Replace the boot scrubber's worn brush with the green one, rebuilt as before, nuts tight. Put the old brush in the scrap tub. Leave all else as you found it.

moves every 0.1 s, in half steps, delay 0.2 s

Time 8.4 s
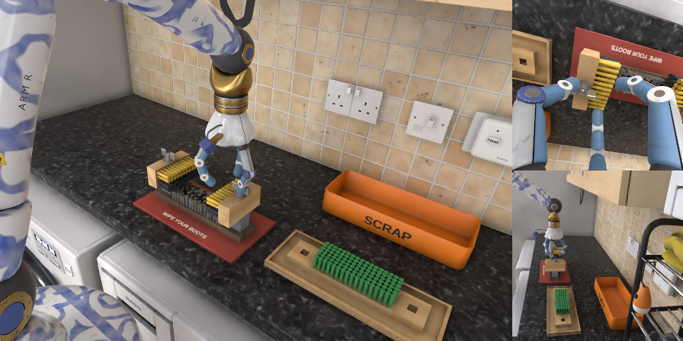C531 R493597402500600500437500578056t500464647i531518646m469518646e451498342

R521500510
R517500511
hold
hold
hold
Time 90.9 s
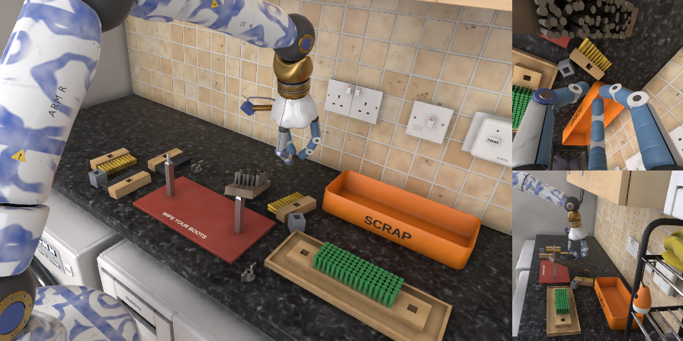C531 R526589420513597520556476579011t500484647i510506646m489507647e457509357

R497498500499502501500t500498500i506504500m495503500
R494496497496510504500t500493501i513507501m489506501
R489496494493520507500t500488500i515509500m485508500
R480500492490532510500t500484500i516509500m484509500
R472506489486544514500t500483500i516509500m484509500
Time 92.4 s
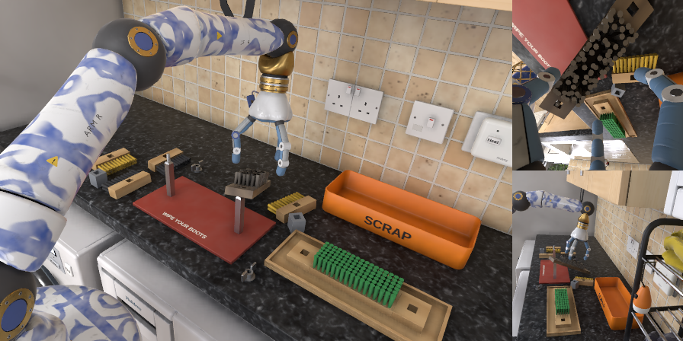C531 R510597423493596473599504489109t500437647i554531647m446531647e462536378

R494508506494510500500
hold
hold
R501500499
R501504499497500500500t500506500i497498500m503498500
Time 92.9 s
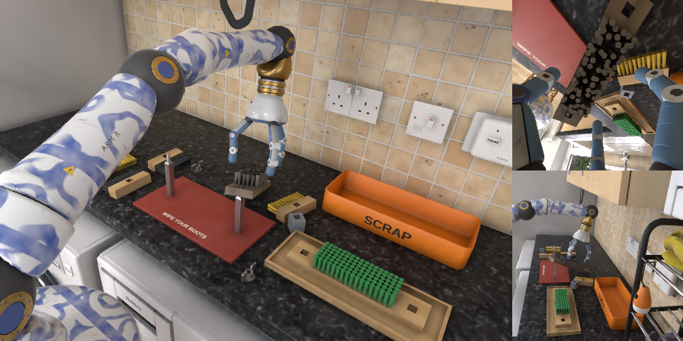C531 R508599425491594468598502479109t500437647i554531647m446531647e465542379

R500520500492500500500t500512500i492496500m508496500
R500532503490500499500t500512500i490494500m510494500
R501532501494500500500i490494500m510494500
R500524500t500504500i490494500m510494500
R500516497t500503500i490494500m510494500
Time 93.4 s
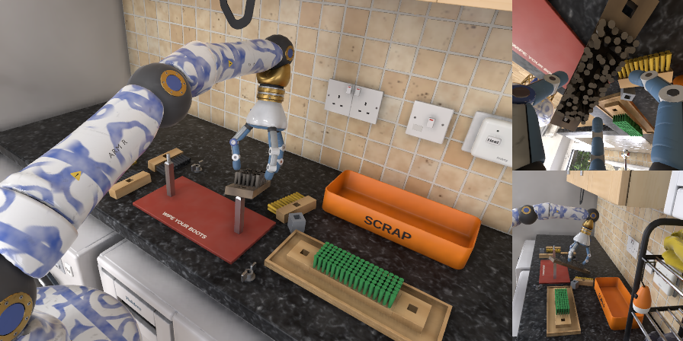C531 R508604425491592463598501479086t500450647i545526647m455526647e468548381

R500508500t500499500i490494500m511494500
Rt500492500i489494500m511494500
Ri489494500m511494500
R500500500i489494500m511494500
Ri489494500m511494500
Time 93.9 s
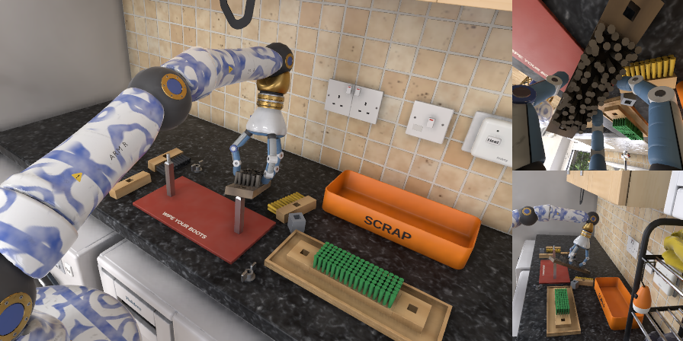C531 R509607425491592463598501478066t500445647i529517647m471517647e467549381

Ri489493500m511493500
Ri489493500m511493500
Rt500504500i497498499m503498499
Rt500511499i494496495m506496495
Rt500518499i489493492m511492492
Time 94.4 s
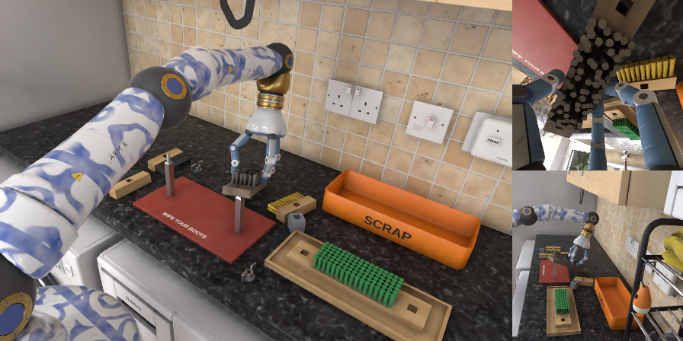C531 R508607425491593463598501479046t500443647i515509647m484510647e467549381

Rt500520498i485490490m515489490
Ri489489493m512489493
Rt500520498i493489495m507489495
Rt500519498i496489496m504489496
Ri496488496m503488496
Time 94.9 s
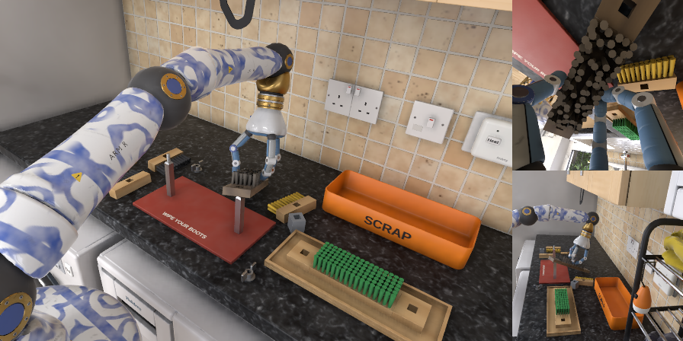C531 R508607425491593463598501479036t500446647i508509643m492510643e467549381

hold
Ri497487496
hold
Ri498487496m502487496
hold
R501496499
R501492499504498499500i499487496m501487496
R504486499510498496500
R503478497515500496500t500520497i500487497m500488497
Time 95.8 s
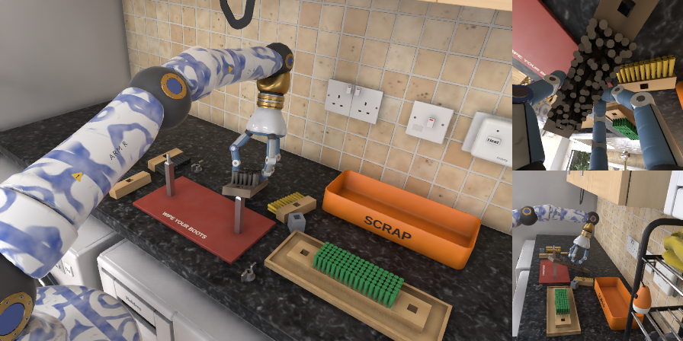C531 R509606425492593464598501479036t500445647i508508643m492509643e466547381

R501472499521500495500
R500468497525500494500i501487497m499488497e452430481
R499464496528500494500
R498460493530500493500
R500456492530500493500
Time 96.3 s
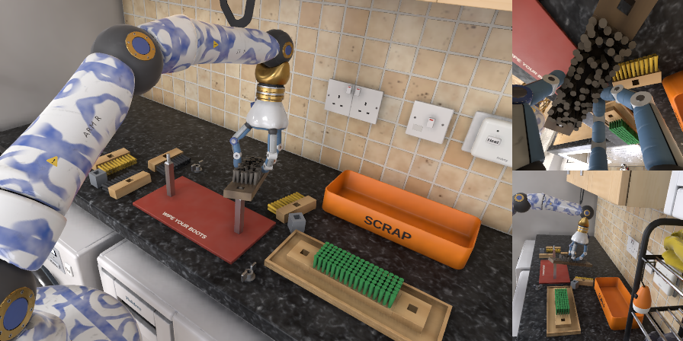C531 R509600425496599484598500479037t500444646i509507644m491508643e456530376

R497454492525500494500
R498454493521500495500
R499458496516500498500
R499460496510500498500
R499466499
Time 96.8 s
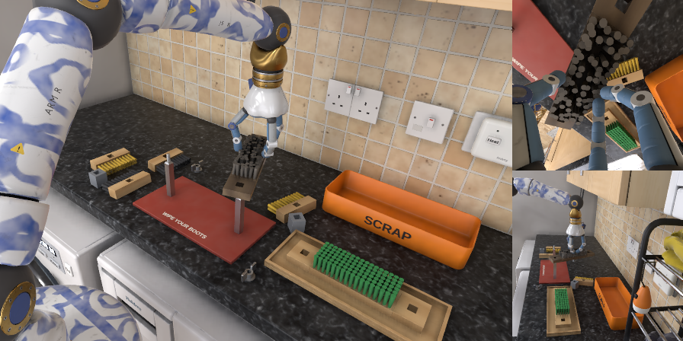C531 R509588424501600506598500479037t500445646i510507644m490508644e449515366

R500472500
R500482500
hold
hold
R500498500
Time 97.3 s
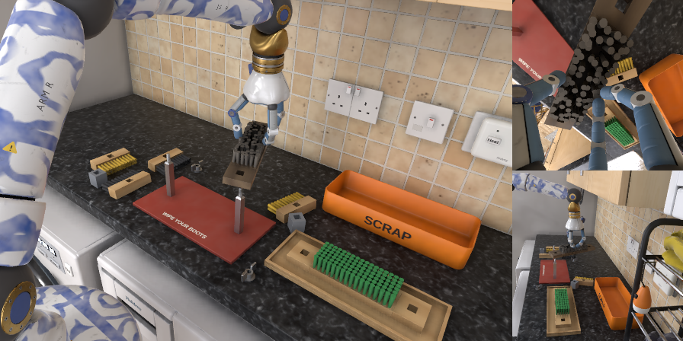C531 R509582424502600508598500479037t500445646i510507644m490508644e448513364

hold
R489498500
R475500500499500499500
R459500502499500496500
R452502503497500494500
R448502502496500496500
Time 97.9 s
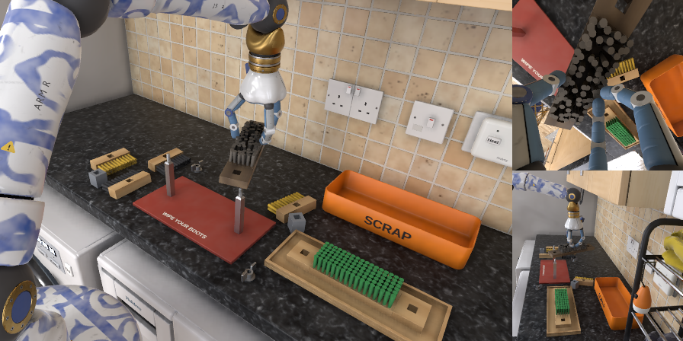C531 R506583424503600507598499479037t500445646i510507644m490508644e444511363

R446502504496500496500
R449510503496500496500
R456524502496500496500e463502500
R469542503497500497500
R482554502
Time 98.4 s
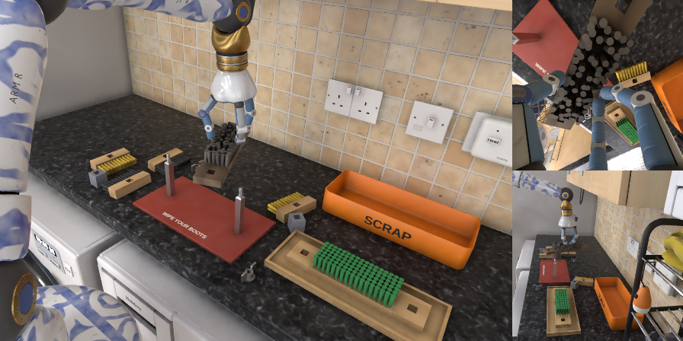C531 R491586425508600503598493480037t500445646i510507644m490508644e434509361

R493560499
R499562499500500500500
R499564499
R501562499
R501558499
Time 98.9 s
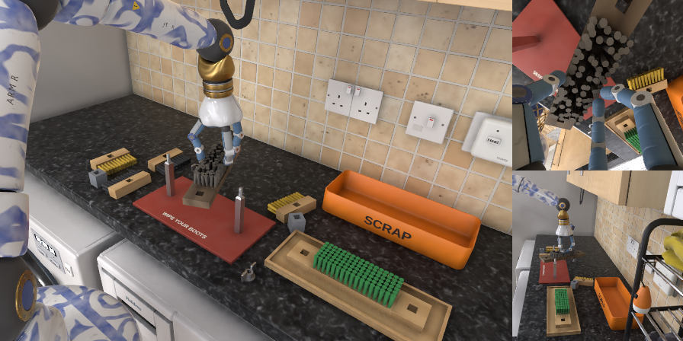C531 R488601425509600502598492479037t500445646i510507644m490508644e432513365

R500550500
R499538499
R499526499
R501514499
hold
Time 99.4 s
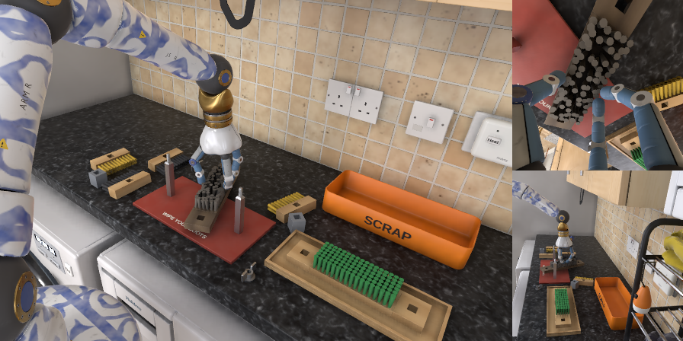C531 R488615425509600502598492479037t500445646i510507644m490508644e433517369

hold
Rt500518498i496492496m502493498
R500502500501500499500t500508499i499496498m500496499
Rt500499500i501500500m499500500
Rm499500500
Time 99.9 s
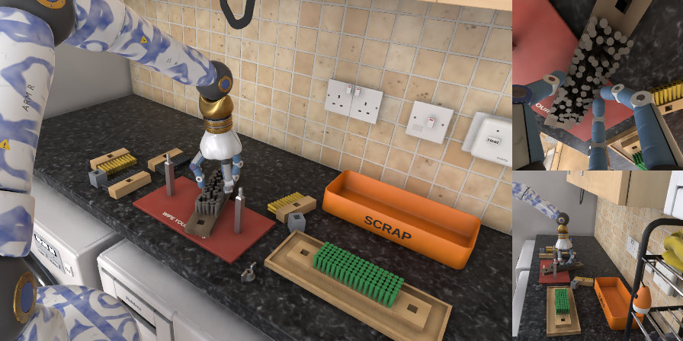C531 R489616425509600503597492479038t500445646i510508644m490508644e433517369

Rt500498500i502501500m498501500
Rt500498500i503501500m497501500
R496504501497500503500t500496500i504502500m495502500
R492508503497498506500t500492500i515508501m481509502
R490512504497498509500t500487500i528514502m467516502
R487512504499498510500t500487500i539520500m456522499
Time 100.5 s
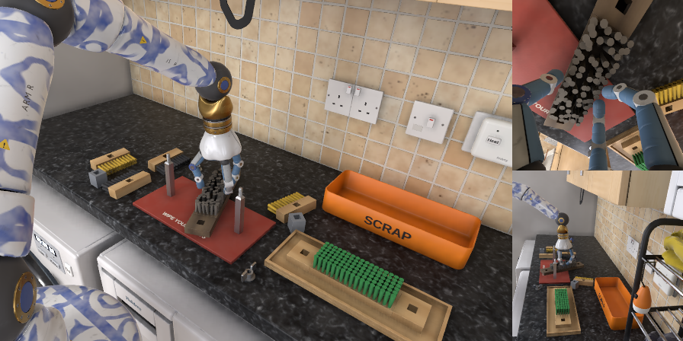C531 R488617425508600502598492479046t500440646i513510644m487510643e434518370

R490510504497500509500t500493501i534517499m470515499
R494508503499500507500t500499501i514508500m490505501
Rt500504501i501500501m503499502
Rt500505500i495497501
R499500499t500505500
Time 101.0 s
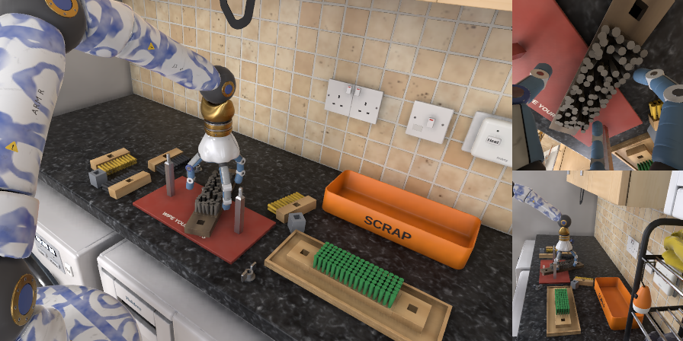C531 R486619427501600501598499481114t500427647i553531646m446530646e436520372

Rt500504499m502499500
Rt500504500
R500498500t500504500
Rt500504500
Rt500504500
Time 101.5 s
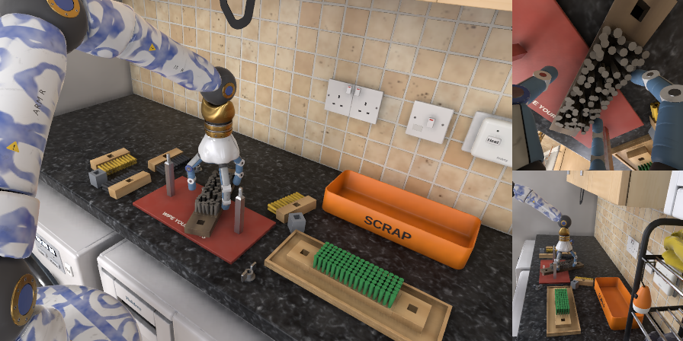C531 R485620426501600501598499481103t500435647i549528646m451529647e436520372

R500500500499500501500t500507500i495497500m505497500
Rt500511500i490494500m510494500
R501500499499500501500t500512500i489494500m510494500
Rt500510500i489494500m510494500
Rt500506500i490494500m510494500
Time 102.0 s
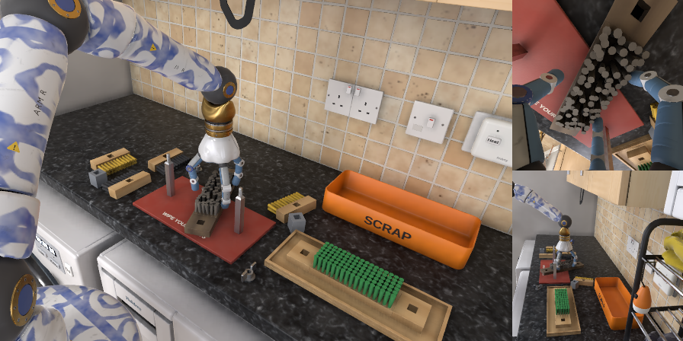C531 R485620426500600500598500481085t500446647i542524646m458525647e437520372

Rt500508500i490494500m499500500
Rt500512500i490494500m497502500
Rt500499500i490493500
Rt500502499i497496499m505497499
R501500501t500509498i492491496m514491497
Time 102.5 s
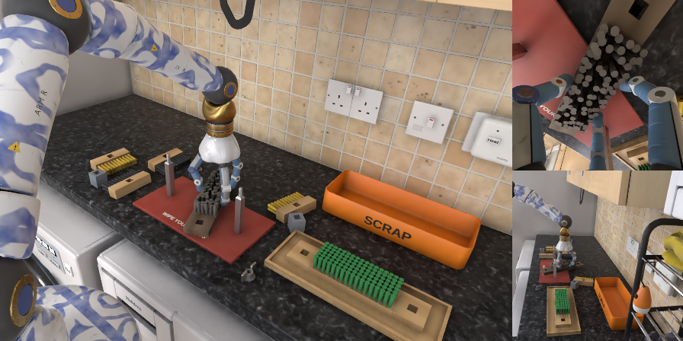C531 R485619426500600500598500481067t500456647i529521648m462523647e437520372

Rt500518496i487488493m520488494
Rt500520496i485487493m516489495
Ri488487494m509490497
Rt500518496i493487495m503490498
Ri495486496m502489499
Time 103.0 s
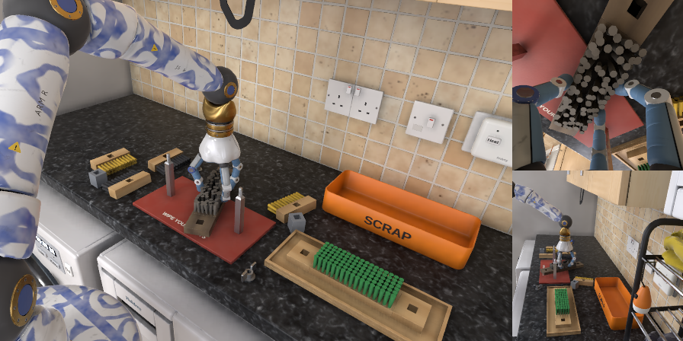C531 R486620426500600500598500481053t500455647i522518645m476519644e437520372

Ri495485496m501489498
hold
Ri496484496m501488498
hold
R499488499i498484496m500488498
R499470499e493492493
R500448500i499484497m499489499
R500430500
R500418500m498488499
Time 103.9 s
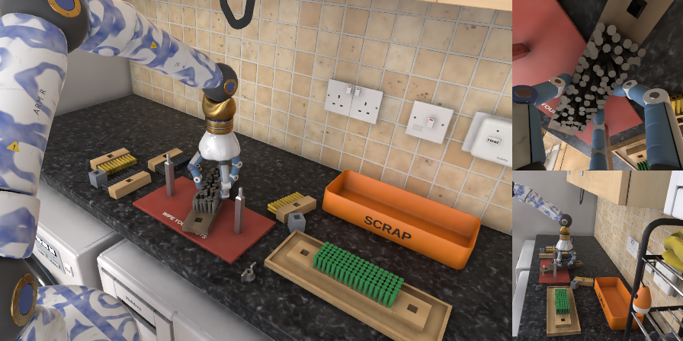C531 R485614427500600500598500481053t500453647i522516644m475516644e436519370

R500416500
R501418499
R504420499
R518430493503494500500
R541446484506486497500
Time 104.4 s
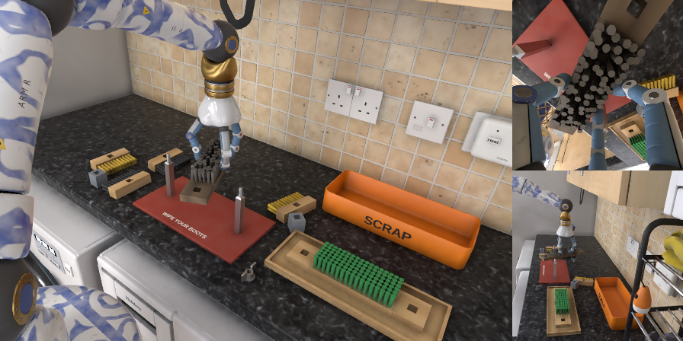C531 R486594426500600500598500481054t500452647i522516645m474516645e436512364

R565462474507480493500
R580480466508474491500e527486484
R590494465510470490500
R597504463510470487500
R600506463510470487500
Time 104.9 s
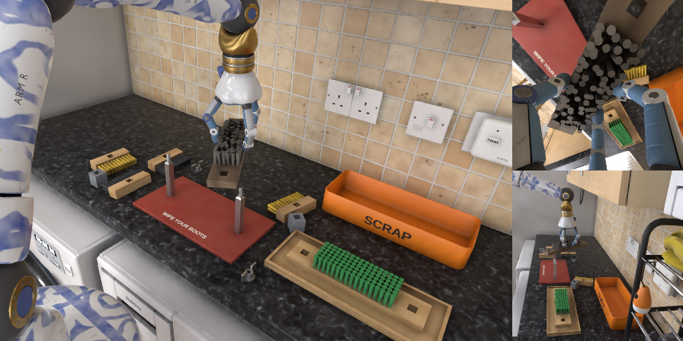C531 R501583421505600506600496498054t500452647i522516645m474515645e443507359

R601506468511468486500
R601508473510468484500
R602508479508468483500
R604508487507468482500
R605508493507468482500
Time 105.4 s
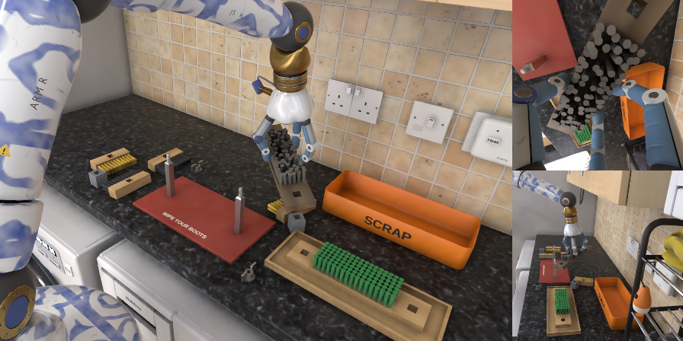C531 R531586413514597520594481529053t500452647i522515645m474515645e456507355

R603508500508470480500
R605508507508470480500
R602508516507470479500
R605508524507470479500e572556509
R601508528505472480500
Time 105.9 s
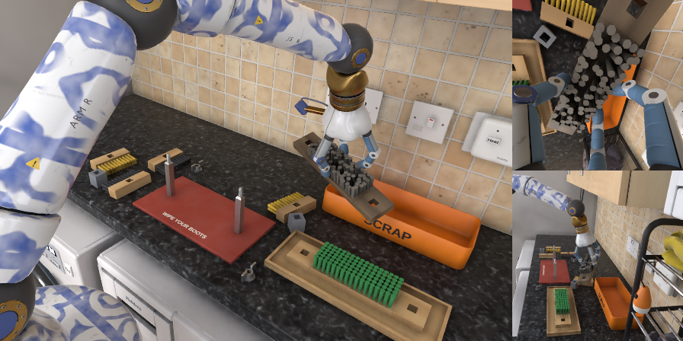C531 R560588414523592531577463552054t500452647i522515645m474515645e475516356

R598512528504472479500
R592518528505474477500
R585528527505476480500
R564534523504482484500
R538536515503490491500
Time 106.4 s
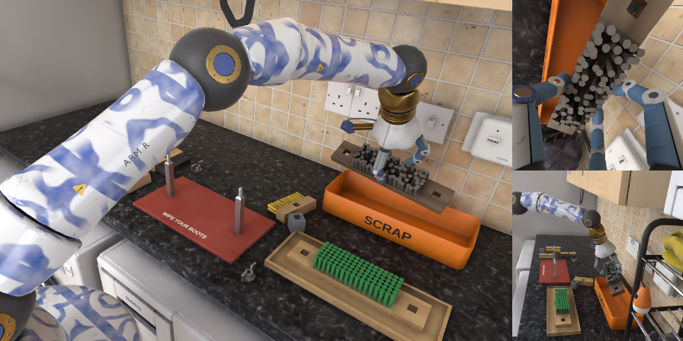C531 R583592420530587540556450566054t500452647i522515645m474515645e495537356

R516524510503496494500
R504510504
hold
R499498501
hold
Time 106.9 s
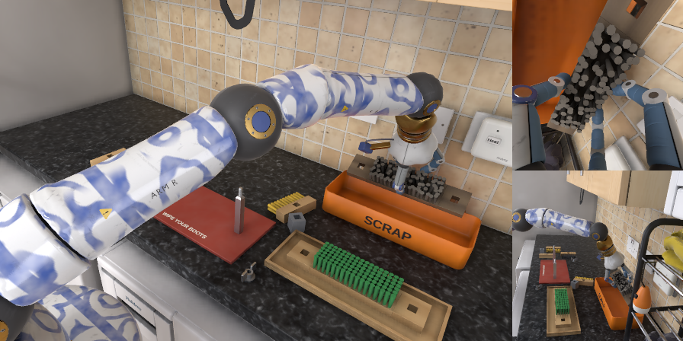C531 R591599423532584544549446568053t500452647i522515645m474515645e500545355

hold
hold
R497514497499500501500
R499530496496500501500
R499540496496498501500i500486497m497490498
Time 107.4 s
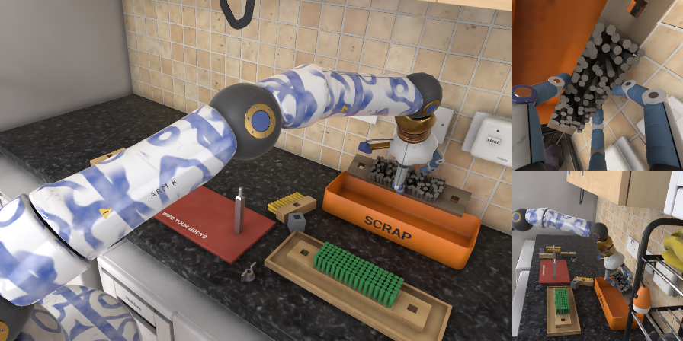C531 R591600423532584544549446569053t500452647i522515645m474515645e500545355

R499542496497498503500
R499540496499500501500
R499538496
R497534497
R499528499499500501500
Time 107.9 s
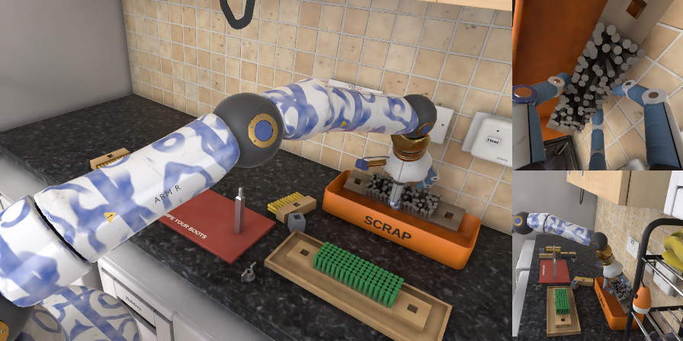C531 R591612422530585542549448570054t500452647i522515645m474515644e501548356

R500516500
hold
hold
R500504500t500516497i497493498m500496500
R500508500t500506500i500496500m499497500
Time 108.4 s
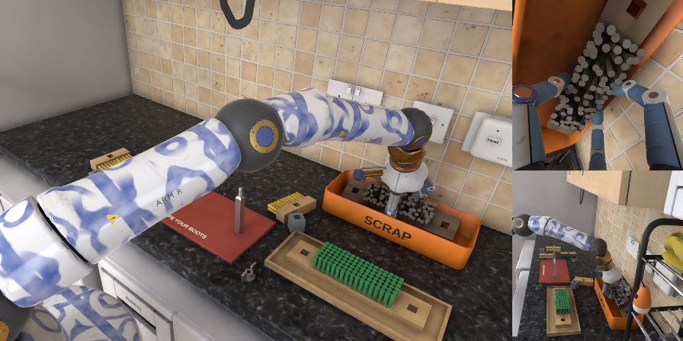C531 R591615422530586542549449570054t500452647i522515645m474515644e501550356

Rt500499500i501500500m499500500
R499498499t500498500i502500500m499500500
R499482499t500498500i503500500m498500500
R499464499t500498500i503500500m497501500
R496448493499500501500t500496500i508503500m492504500
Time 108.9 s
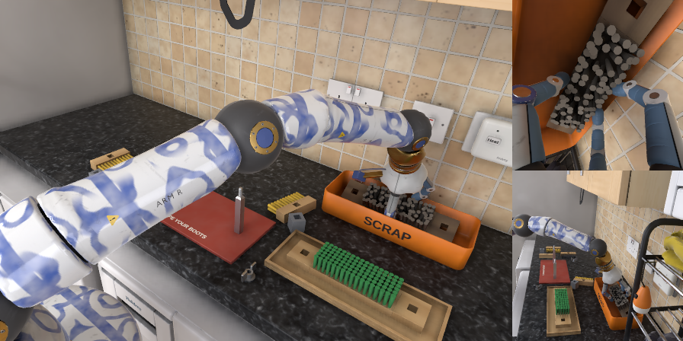C531 R591614422530586542549449570059t500449647i523517645m472516645e501550356

R488444483497500503500t500490500i518509501m484509501
R475452465492500506500t500487500i523512502m481511502
R461464445486500509500t500492500i519509501
R452478428482500513500t500498499m492505500e463436498
R448490421480502514500t500502500
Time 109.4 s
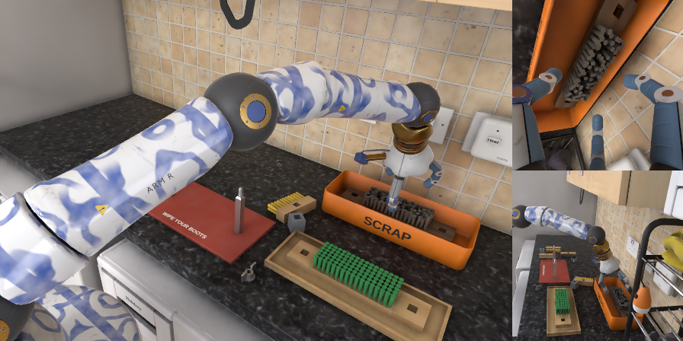C531 R584602413526590535551456574100t500436647i547528647m452528647e496538355

R445500419479502516500t500504500m498501500
R444504414479500516500t500504500
R444506414478500517500t500503500
R442506416478500517500t500502500
R444508417478500517500
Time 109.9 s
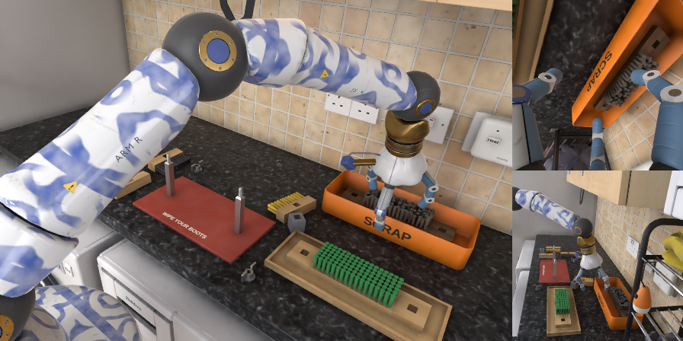C531 R570602390514597518556477580100t500441647i550529646m450529647e487523352

R447512420479502516500
R450522426480502514500
R457532436482500513500
R471534458487500510500e496504507
R486532478e500510511
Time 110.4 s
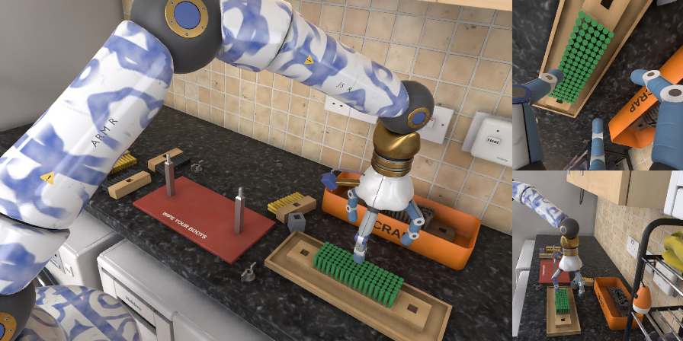C531 R557608371502600502558497581100t500442647i550529646m450529647e482516350

R496520490e502508507
Re503502503
R500500500
hold
hold
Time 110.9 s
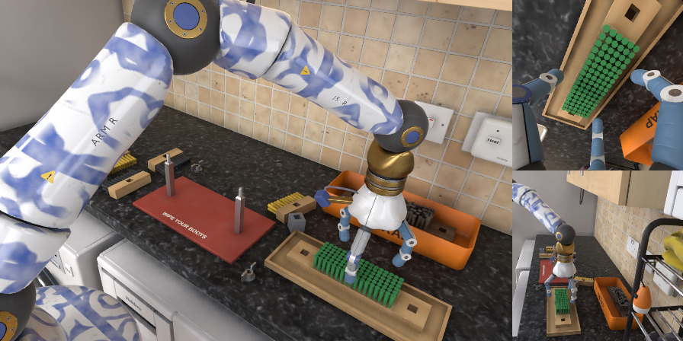C531 R556611369500600501558499581100t500442647i550529646m450529647e482517351

hold
R499516504499500501500t500505500i495497500m505497500
R496530507t500511500i490494500m510494500
R497532506499498501500t500511500i489494500m510494500
R499522501t500508500i490494500m510494500
R501512499t500507500i490494500m510494500
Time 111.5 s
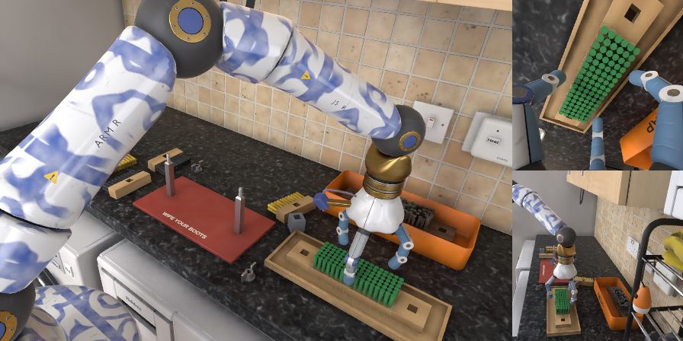C531 R555616370499600500558500581085t500449647i543525646m456525647e483519353

R501508499t500510500i490494500m510494500
Rt500499500i490494500m499500500
Ri490493500m497501500
Ri490492500
Rt500507499i499497499m507496499
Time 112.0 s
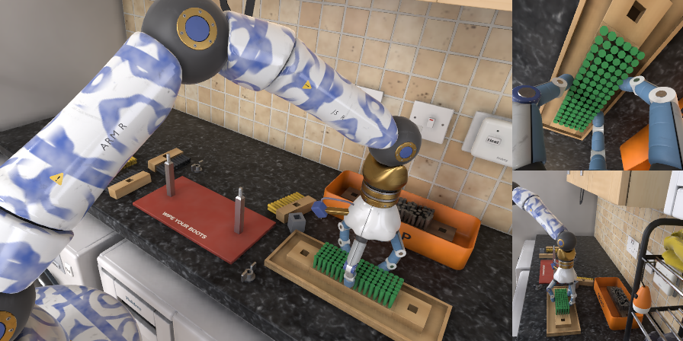C531 R555618370499600500558501582066t500453647i529519647m464521647e484520353

Rt500515497i494494496m515491496
Rt500521496i488490493m521487494
Rt500520496i486488493m515488495
Ri489487494m508488497
Rt500518496i493486495m503488497
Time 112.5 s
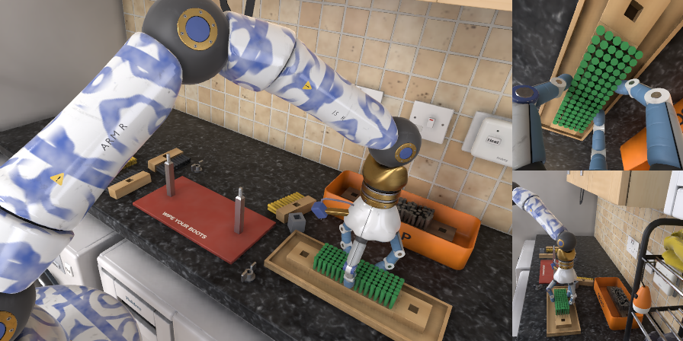C531 R555618370499600500558501582053t500455646i522518645m477519645e484520353

Ri495485496m503487497
R500496500
R500478500i496485496m502487497
R500456500
R497436500i497485496m501487497
R497424500
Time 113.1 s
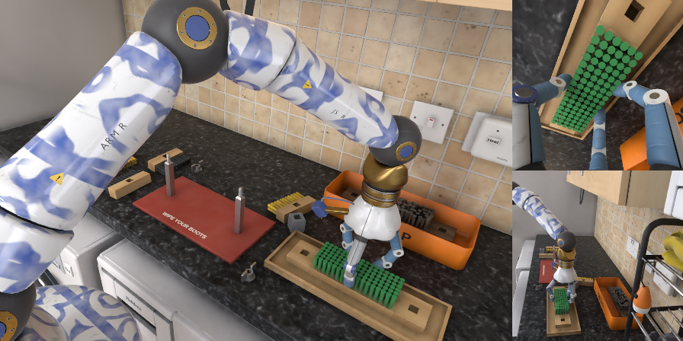C531 R555616370499600500558501582053t500454646i522517644m476517645e483519352

R492422506i498485497m500487498
R482426513
R461436526i490490495m510492495
R440448539
R421462549
